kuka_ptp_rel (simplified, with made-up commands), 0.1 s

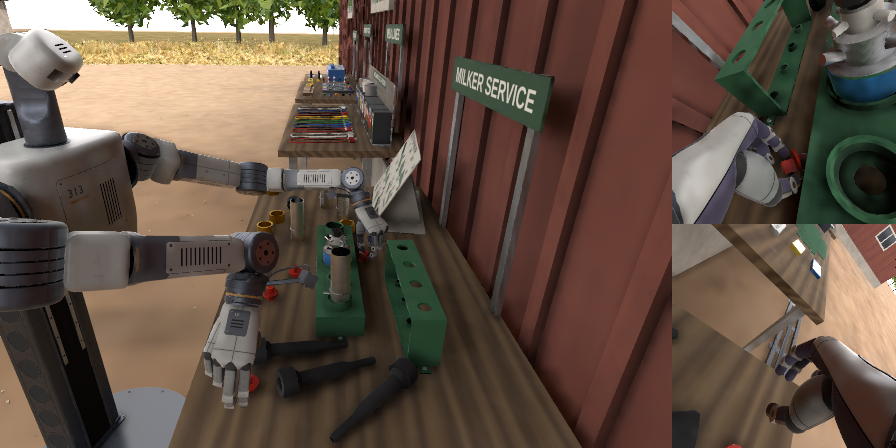R joints 106 28 -117 96 -96 103 -40, 540 -217 100, -11 -2 -99, 19 -98 0, 36, tips 15 21 125, 24 72 126, 6 72 125, -10 40 66, -22 39 59. L joints 55 48 -40 58 87 -70 -43, 652 406 29, -5 -7 -100, -78 63 0, 14, tips 15 -27 125, 15 -67 126, 6 -43 74, -10 -40 66, -21 -39 60. Torso joints 588. Base. Camera 797 -680 641, -20 88 -43, 97 22 1

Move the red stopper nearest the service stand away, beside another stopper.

R: GRIP(36.2)
L: PTP_REL {A1 -0.01, A2 0.03, A3 0.00, A4 0.05, A5 0.01, A6 0.01, A7 0.02}
L: GRIP(5.5)
L: SET_thumb({thumb_x 0.0, thumb_y -1.0, thumb_z 0.0})
L: SET_index({index_x 0.0, index_y 1.7, index_z 0.1})
